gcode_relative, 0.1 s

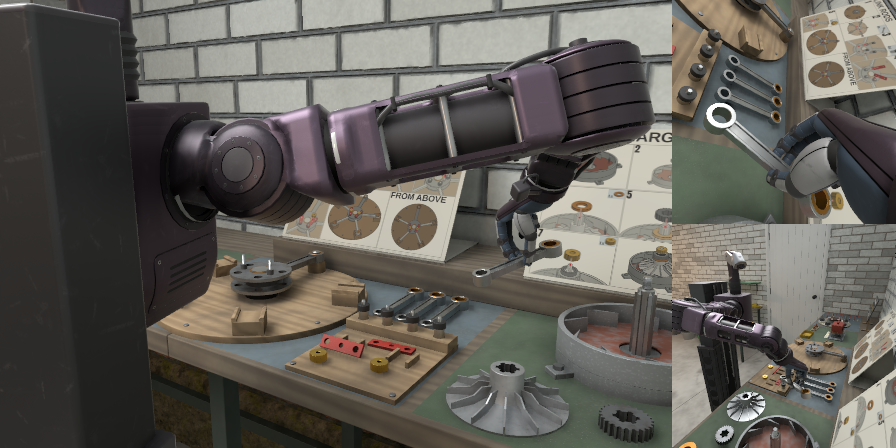R 451 -409 143, 8 -19 -98, 71 70 -7, 10, tips 13 28 104, 19 51 105, 5 51 105, -8 34 48, -18 34 44. Base. Camera -433 -420 384, 92 33 -22, 33 -94 -1

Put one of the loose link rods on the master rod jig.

G91 G1 X-3.3 Y4.2 Z3.3 A-0.6 B-1.7 C0.1 S0.0
M100 (little) -0.3 1.0 -1.0
